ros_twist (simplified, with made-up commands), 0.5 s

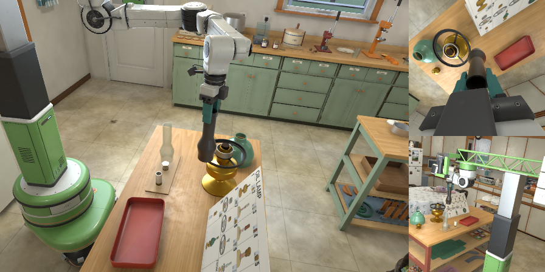R 798 -323 397, 1 0 -100, -40 -92 0, 42. Base. Camera 782 -1098 840, 0 83 -56, 99 6 9

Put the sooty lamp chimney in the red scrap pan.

twist: {linear: {x: -0.139, y: -0.170, z: -0.080}, angular: {x: 0.00, y: 0.00, z: 0.00}}
gripper: {position: 0.036}
cmd_vel: {linear: {x: 0.000, y: 0.000}, angular: {z: 0.000}}
